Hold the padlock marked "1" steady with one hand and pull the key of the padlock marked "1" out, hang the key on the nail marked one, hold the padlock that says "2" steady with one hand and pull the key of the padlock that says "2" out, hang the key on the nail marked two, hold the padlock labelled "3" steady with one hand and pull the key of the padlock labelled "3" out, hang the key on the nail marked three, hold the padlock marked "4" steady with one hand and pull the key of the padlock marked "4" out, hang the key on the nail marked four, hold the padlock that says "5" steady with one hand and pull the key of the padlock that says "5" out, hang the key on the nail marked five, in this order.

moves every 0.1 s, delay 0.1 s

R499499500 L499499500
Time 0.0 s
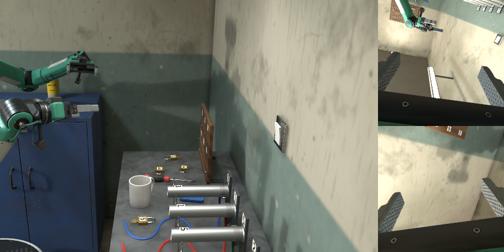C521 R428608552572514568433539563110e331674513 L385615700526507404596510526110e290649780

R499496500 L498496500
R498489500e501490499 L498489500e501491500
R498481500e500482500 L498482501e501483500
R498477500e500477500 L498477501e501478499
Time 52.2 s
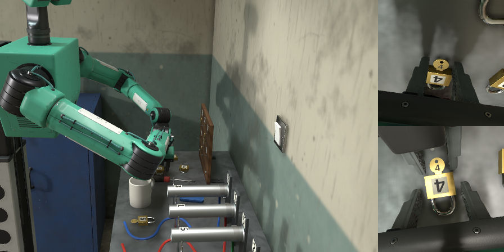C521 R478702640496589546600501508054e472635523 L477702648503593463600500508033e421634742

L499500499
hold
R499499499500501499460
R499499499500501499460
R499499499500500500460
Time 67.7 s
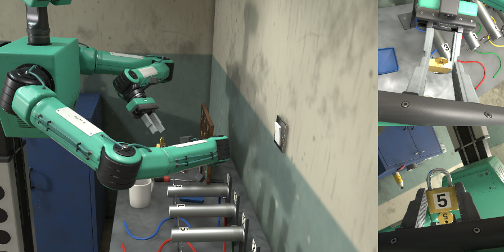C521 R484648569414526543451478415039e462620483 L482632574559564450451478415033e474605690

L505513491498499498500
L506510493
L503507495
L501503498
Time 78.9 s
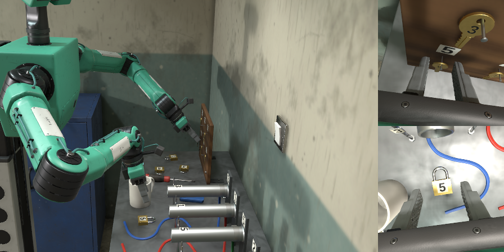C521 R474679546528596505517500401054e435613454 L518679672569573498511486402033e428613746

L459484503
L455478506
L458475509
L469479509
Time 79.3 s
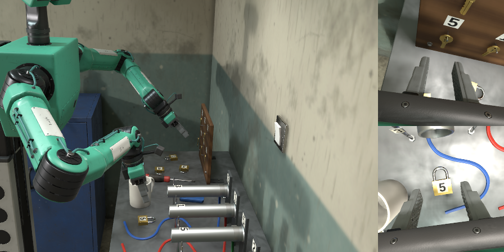C521 R474679546528596505517500401054e435613454 L501671673569572498511486402033e415609753

L480486506
L490493503
hold
hold
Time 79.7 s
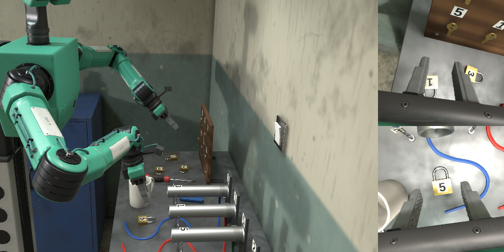C521 R474679546528596505517500401054e435613454 L494667675569572498511486402033e411607755

hold
hold
hold
hold
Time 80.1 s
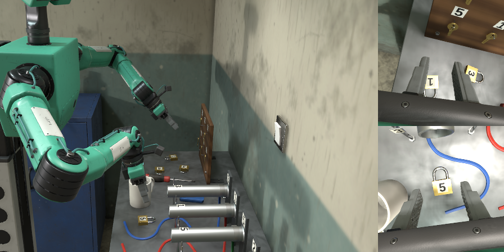C521 R474679546528596505517500401054e435613454 L494667675569573498511486402033e411607756

hold
hold
hold
hold
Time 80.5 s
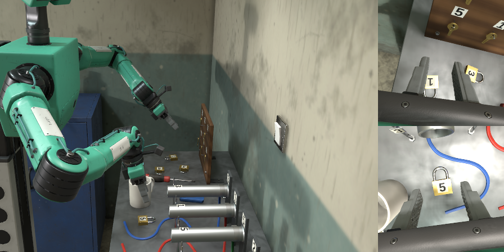C521 R474679546528596505517500401054e435613454 L494667675569573498511486402033e411607755

done
